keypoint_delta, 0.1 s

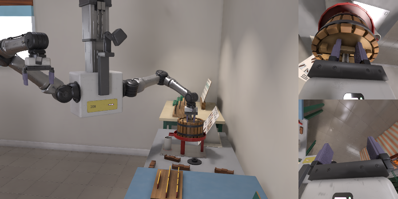R -476 134 1144, 0 100 0, -81 0 -58, 94. L 316 493 1909, 0 100 1, -99 0 13, 37. Base. Camera 749, 0 18 98, 100 -2 0

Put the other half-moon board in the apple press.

R500500500 L500502502509499496491500498 B500500500
